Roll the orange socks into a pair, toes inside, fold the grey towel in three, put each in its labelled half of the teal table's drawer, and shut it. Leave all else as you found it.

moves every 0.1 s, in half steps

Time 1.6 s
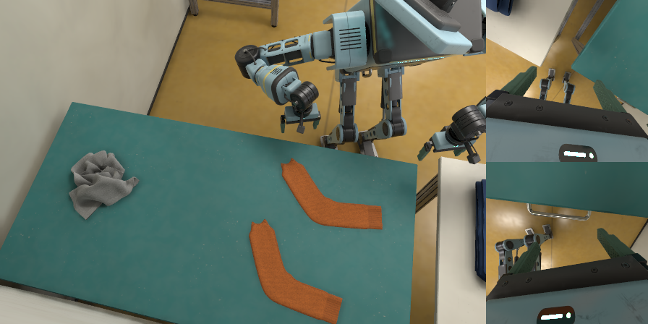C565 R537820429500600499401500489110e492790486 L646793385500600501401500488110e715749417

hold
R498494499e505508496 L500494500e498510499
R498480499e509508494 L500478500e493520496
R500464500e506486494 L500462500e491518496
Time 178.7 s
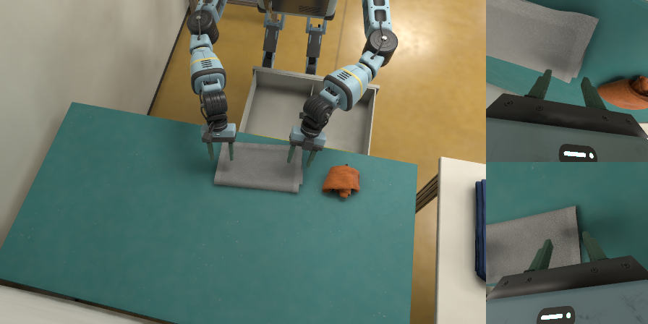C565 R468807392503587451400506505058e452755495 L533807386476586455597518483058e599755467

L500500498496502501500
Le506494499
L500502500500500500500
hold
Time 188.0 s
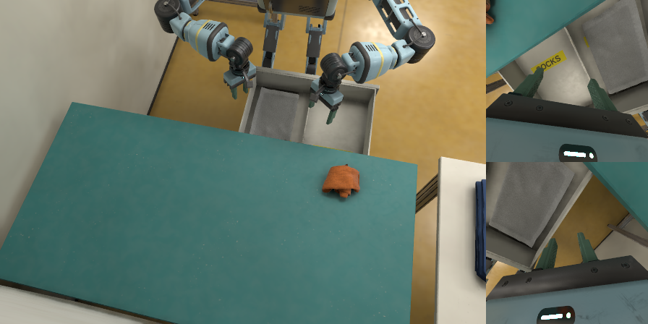C565 R483808462496599490418491443040e422755512 L557805433492598480439511579090e631758473

R482496534505526497500e479494518 L527492421490468512500
R482498534505526497500 L525494422490468512504
R483498536505528497500 L525494422489466515500e504496501
R483498536505528497500 L527494419489466515503
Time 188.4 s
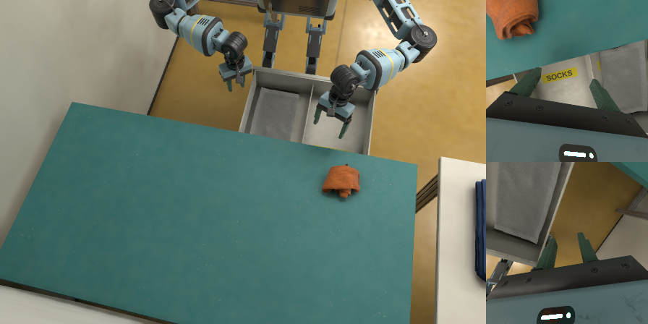C565 R479807469497600494408495461040e418754517 L562804416488595470421509560097e633759474

R483496536506528499500 L527492419488468513500
R483496536506528499500 L527494421488468513504
R484496534504526497500 L527492421489466515500
R484498534505526497500 L527492421489466515504
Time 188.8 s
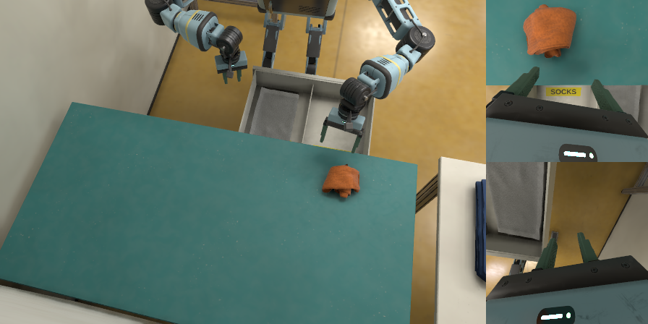C565 R475806477498600498402498480040e413755522 L568802399488591460408504538105e631759473

R485498536505528497500 L527492421488468513500
R484498534505526497500 L526494425490470512500
R490498522504516499500 L515496454493480507500
L505498485
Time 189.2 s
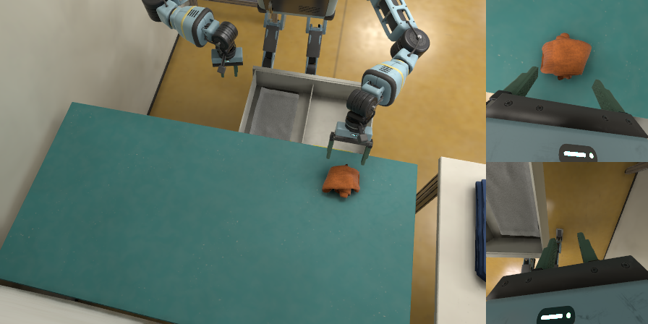C565 R473806482500600501400500495040e410755526 L573801387489588453402500522105e627760471

R500500500500500500500 L500498498
hold
L500502498500502500504
L499520484498500500500e491502498
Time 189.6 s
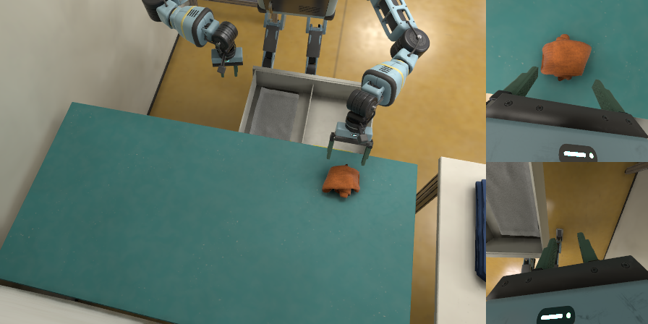C565 R473806482500600501400500495040e410755526 L573801386489587453402500522109e627760471

L500538467496500501505e478508494
L501546463496500501500
L499546465496500501500
L496546468
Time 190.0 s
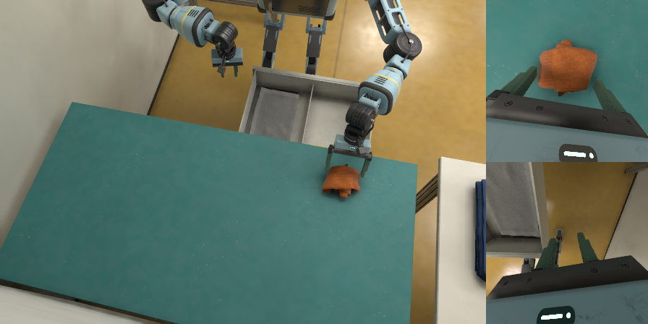C565 R473806482500600501400500495040e410755526 L573811378489586451402500521110e621763470

L494546473
L494546473
L495544475
L497528484
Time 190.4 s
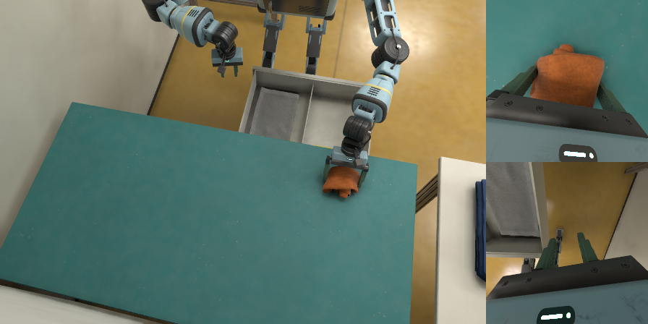C565 R473806483500600501400500495040e410755526 L571819373489586450402500521110e612766469

L499516496
L500516500502500502490
L500514500503500504490
L500514502503500504490
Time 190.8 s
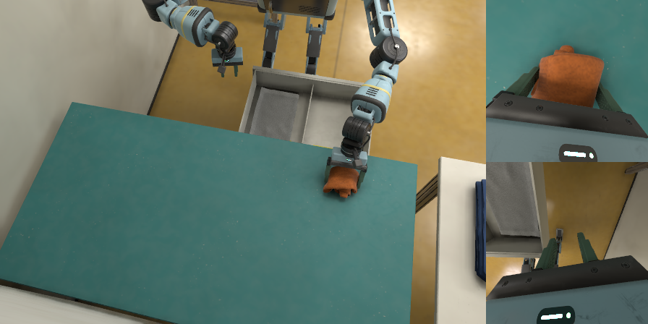C565 R473806483500600501400500495040e410755526 L572819372490586449402501521100e611766469

L498514502503500504490
L498514502503500504490
hold
hold
hold
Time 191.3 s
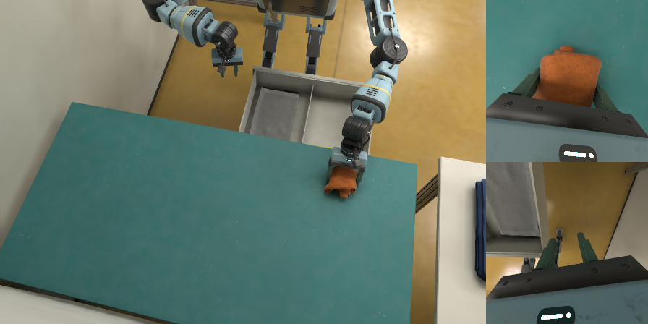C565 R473806483500600501400500495040e410755526 L572819372490586449402501521088e611766469

L498514502503500504490
L498514502503500504490
L498514502503500504490
L498514502503500504490
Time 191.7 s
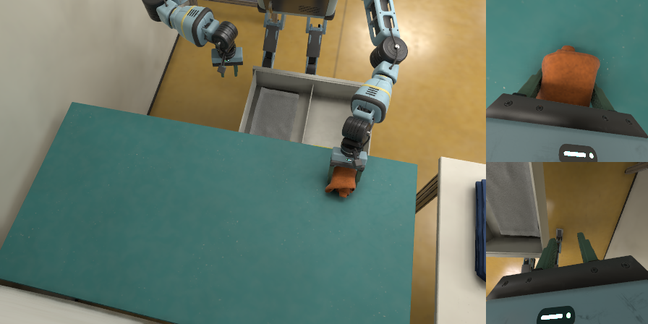C565 R473806483500600501400500495040e410755526 L572819372490585449402501521079e611766469

L498514502505500503490
hold
L499514504503500504497
hold
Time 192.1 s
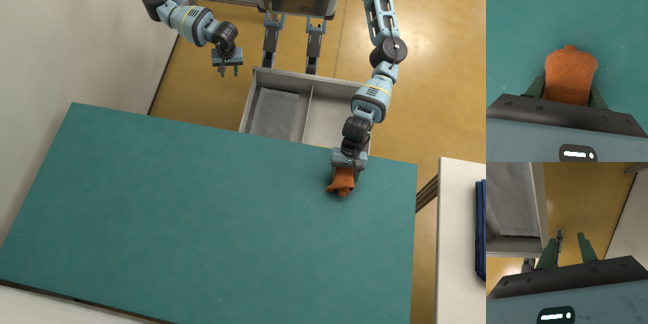C565 R473806483500600501400500495040e410755526 L572819372490585449402501521065e611766469

L498514502503500504490
L498514502504500501490
L496516503504500501490
hold
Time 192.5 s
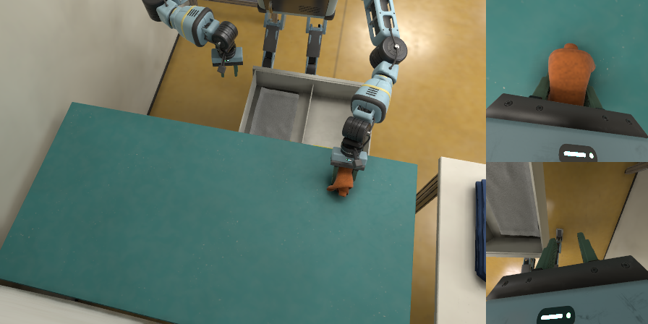C565 R473806483500600501400500495040e410755526 L572819372490586449402501521046e610766469

L499514504503500504497
hold
L500516502502500502490
L500516502502500502490
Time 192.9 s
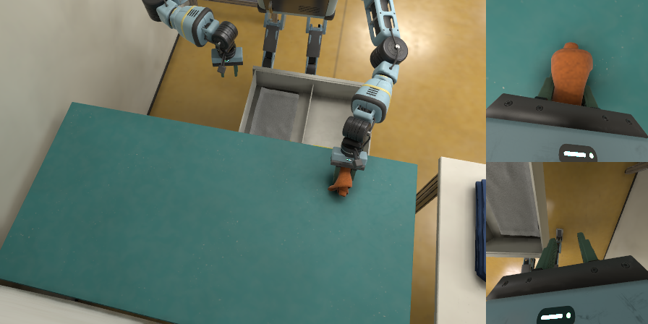C565 R473806483500600501400500495040e410755526 L572819372489585449402501521035e611766469

L498516502504500501490
L498516502504500501490
L499516504502500502494
hold
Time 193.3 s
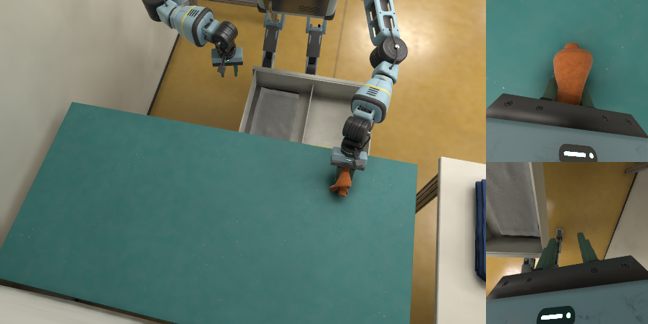C565 R473806483500600501400500495040e410755526 L572819372489585449402500521026e611766469

hold
hold
L500516502504500501490
L500516502504500501490
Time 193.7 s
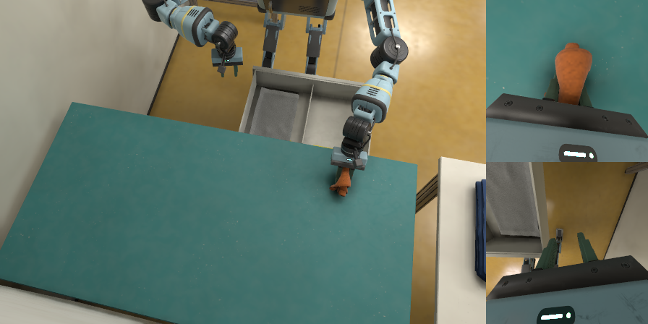C565 R473806483500600501400500495040e410755526 L572819372489585449402500521024e611766469

L498516502504500501490
L498516502502500500490
L498516502502500500490
hold
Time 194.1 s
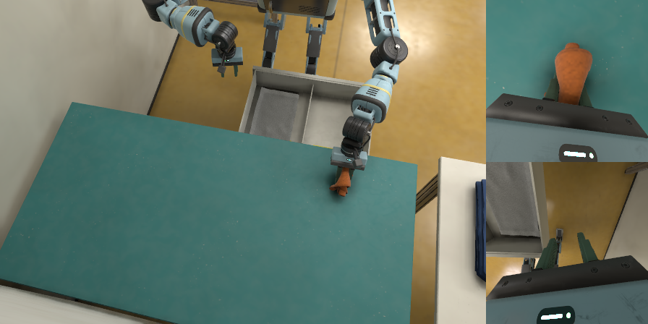C565 R473806483500600501400500495040e410755526 L572819372489585449402501522024e611766469

hold
hold
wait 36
R504500501 L503480526504500501500
R511502504500502500493 L508448551507500503500
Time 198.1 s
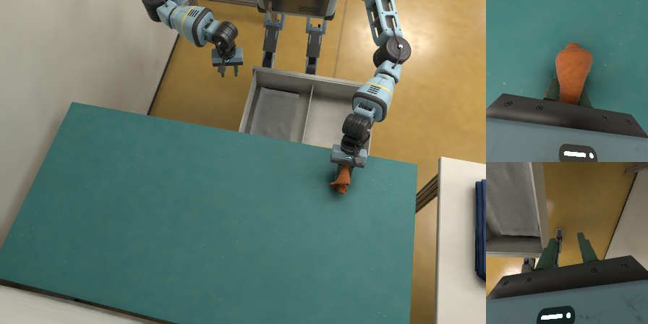C565 R473806483500600502400500495040e410755526 L572816376489586450402500522022e614766469

R526502515502508500500 L512436569507502505500e586474513
R540506527502512500482 L507452584511504504500
R554508536504514501500 L504474599515504505500
R565510540504516501489 L503488606516504507500
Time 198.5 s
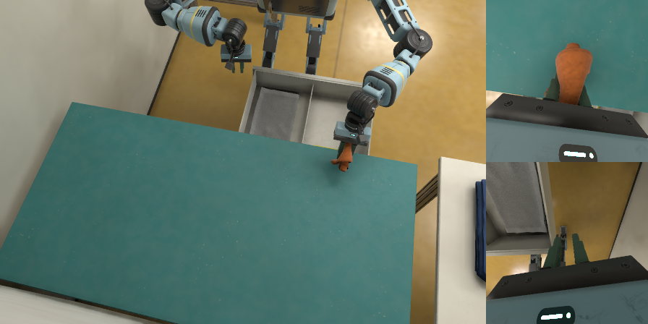C565 R483807489500600504400500504015e413756523 L573808394485589457403495524022e631763473

R574512544506518499500e535508460 L504500609518504509500
R579514549506518499490 L505510613520506508500e564504534
R579518547506516501500 L504520609518506511500e558506535
R579524545506514499500 L503532604519506513500e557512540
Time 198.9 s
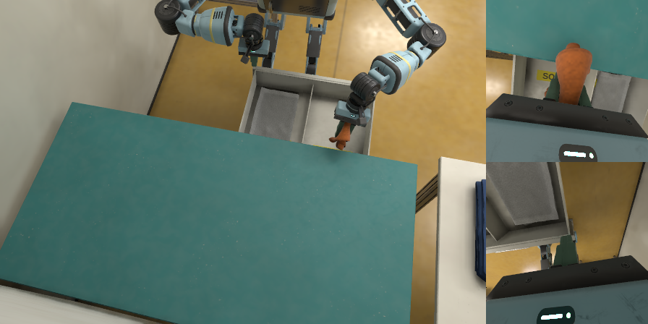C565 R499810499501600508401500517000e422758513 L573810416478592469404485526022e644764480

R580534543506510499500 L503548597517506515500
R579538539506508499500 L502560589514508518500
R576544534506504499500 L501570577512508518500
R569550529 L503576567510506518500
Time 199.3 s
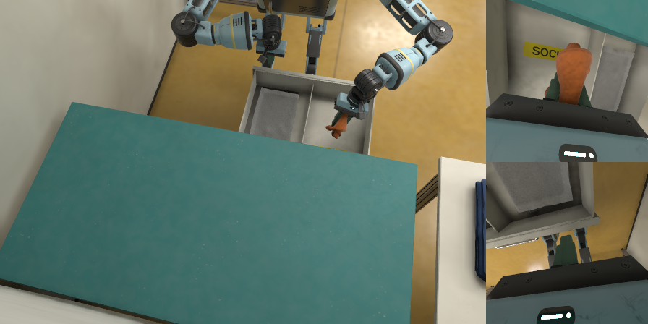C565 R514818507502599511402500521000e435766505 L574822432467592478408474528022e654769489

R554556524 L502578553509504516500
R540560518496500501500 L500576541507504515500
R527562511492500502500 L501574524504504511500e508522519
R515566505490500502500 L501574514502502510500e500522512
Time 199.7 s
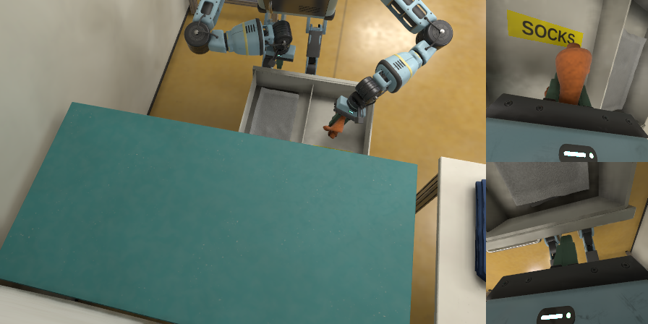C565 R524832511502600509402500521000e445775502 L574840441457589484412462530022e658775495

R504568501488500502500 L499572504502502508500e493526507
R500562500486500503500 L498568502501502506510e491528504
R500538500 L500540500500500502503
L502510500500500498517
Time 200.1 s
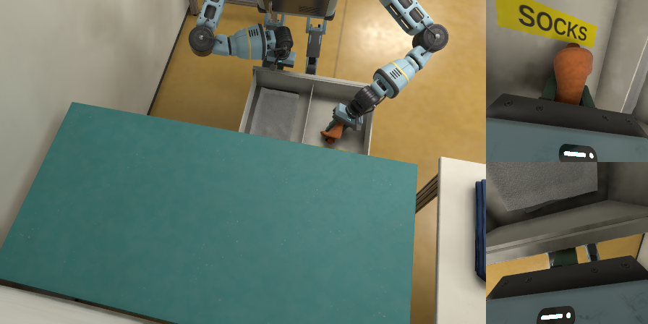C565 R525842511500600502402500521000e447781504 L574851442454587485413460530027e657780496

L500498500499500496500
L498496500499498496540
L502498500499498494530
L510498498500498492500
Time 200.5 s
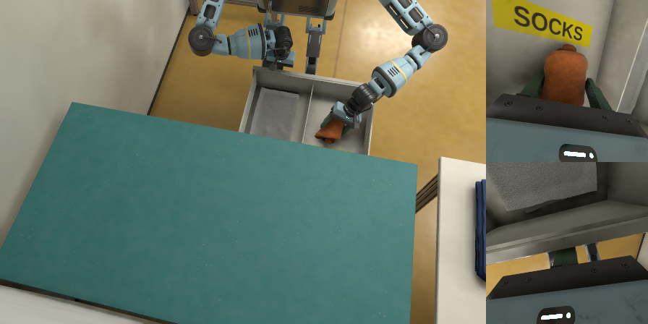C565 R524842512500600502402500521000e447781504 L573849442457589484412462530074e656780496

L524476499504496487500
L529442504507496482500
R498500500 L528420507508498480500
L528418507510498478500
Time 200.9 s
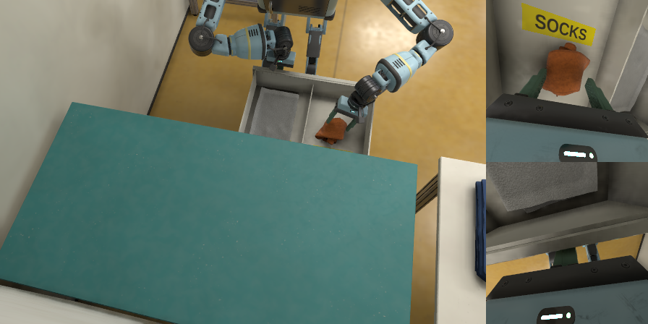C565 R524842511500600502402500521000e447781504 L579837443469594487407473526075e658774495

L529418504510496478500
L531416502510496478500
L529412500509498476500e489456476
L526408497509498474500e484456473
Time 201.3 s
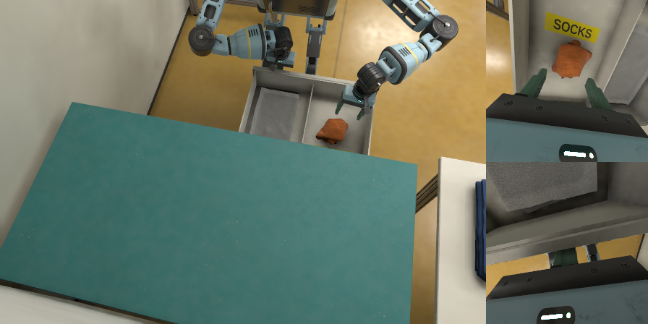C565 R524842511500600502402500521000e447781504 L585818443485599493403487523075e657766491

L527404494511498473500e477454468
L525410495511500475500
L516444497507500484500
L506480499
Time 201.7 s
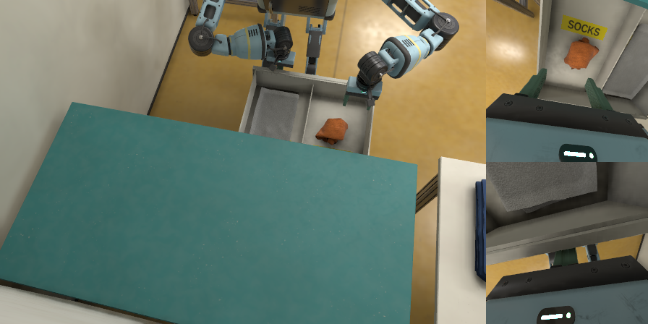C565 R524842511500600502402500521000e447781504 L589804443499600499402499522075e653758485

hold
hold
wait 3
R500502498
hold
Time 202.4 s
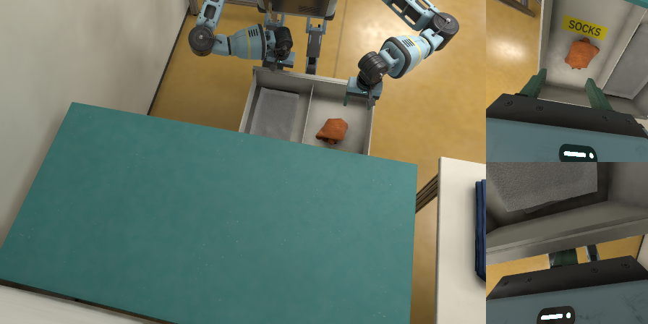C565 R524842511500600502402500521000e447781504 L590803442500600499402500521075e653758485

hold
hold
R495504476496500501500
R490508451492500502500
R485508434488500502500e491482496
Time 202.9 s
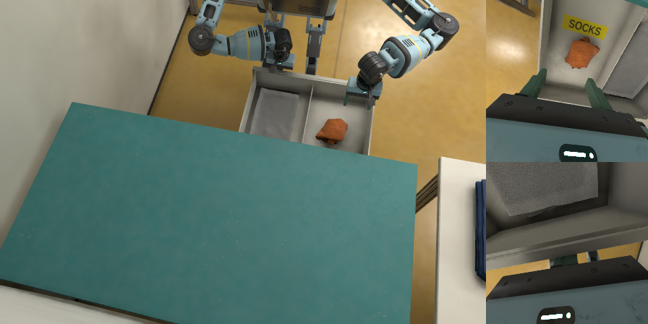C565 R524843508500600499402500521000e446780504 L590803443500600499402500521075e653758485

R480508410484500503500e491474494
R477510396480500504500
R475508387476502505500
R472504381475502505500
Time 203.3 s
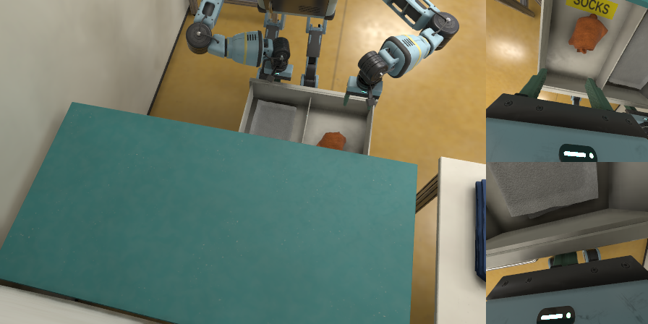C565 R520844491497599488402500521000e445776503 L590803443500600499402500521075e653758485

R471502377473502506500e496476493
R471502375473502506500
R471500375471500506500
R471498377471500506500
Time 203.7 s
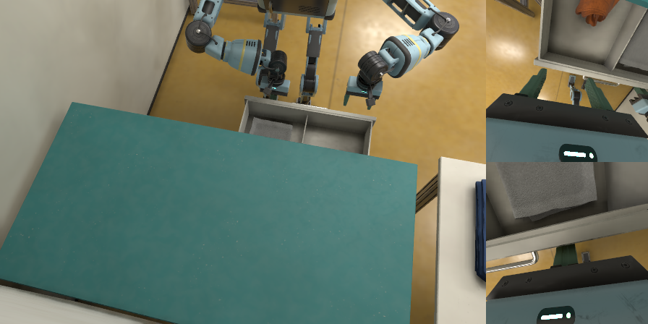C565 R516845471494596474402499521000e445773502 L590803443500600499402500521075e653758485

R472498381471502506500e509488492
R472496383473502506500e513488491
R473496387473500506500e514492491
R475494395475500505500e515496493
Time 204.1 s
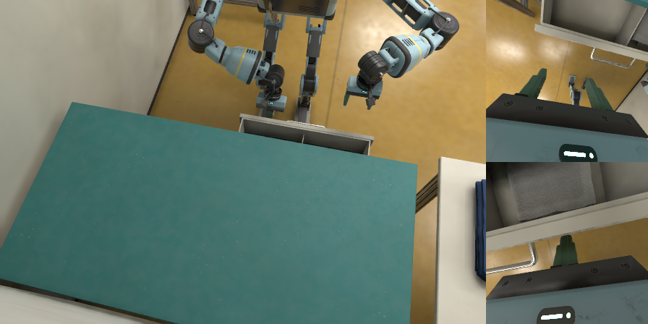C565 R510845447490589456402500521000e448771500 L590803443500600499402500521075e653758485

R477494405476500505500e515498493
R479492415480502504500
R483492426484502503500
R485492438488500502500
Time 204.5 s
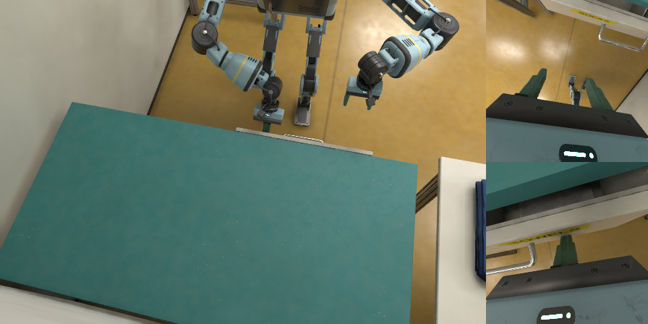C565 R507846432488584447402499521000e451772499 L590803443500600499402500521075e653758485

R487492447
R491490463
hold
hold
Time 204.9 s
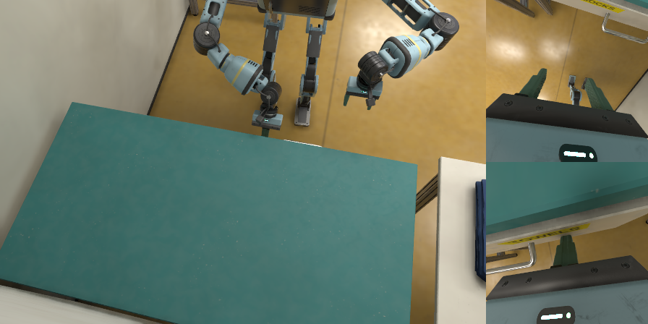C565 R506846427488583446402499521000e453772498 L590803443500600499402500521075e653758485

hold
hold
R494492483
R494492479
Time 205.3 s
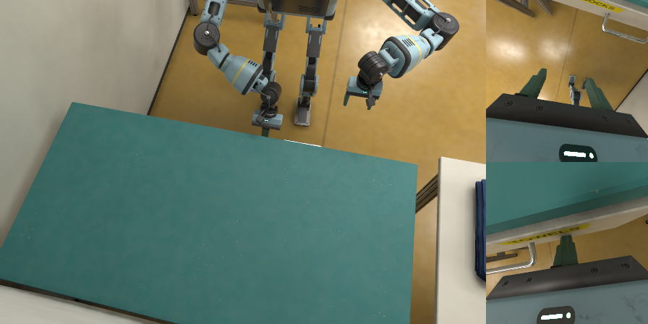C565 R506845427488583446402499521000e453772498 L590803443500600499402500521075e653758485

R493492477
R493492477
R496492478
R496492478
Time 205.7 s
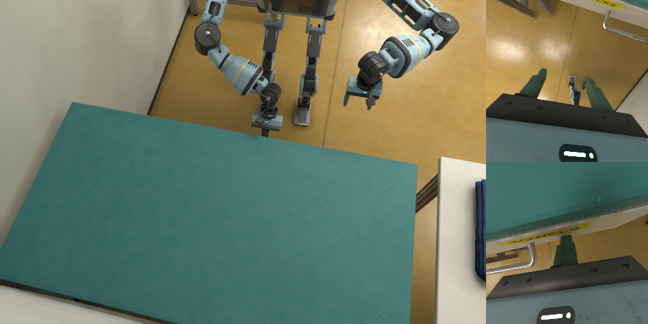C565 R505845426488583446402499521000e453772498 L590803443500600499402500521075e653758485

R494492479
R494492479
R494492479
R496492478
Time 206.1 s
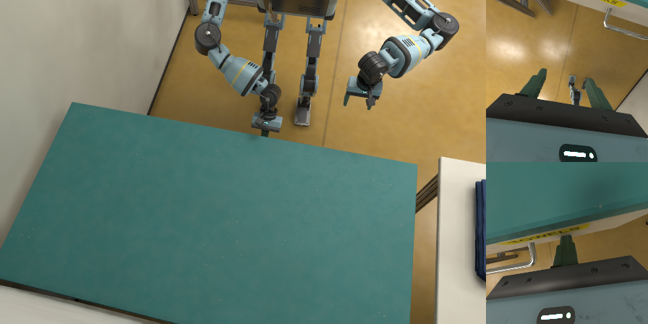C565 R505845425488583446402499521000e454772498 L590803443500600499402500521075e653758485

R496492478
R494492479
R493492475 L500502498
R492492473
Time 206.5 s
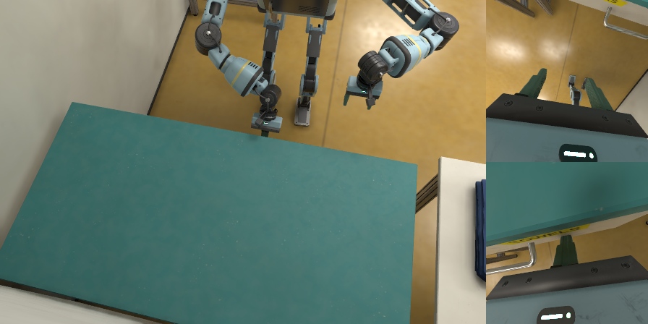C565 R505845424488584447402499521000e454772498 L590803443500600499402500521075e653758485

R500502498500500500500
hold
hold
hold
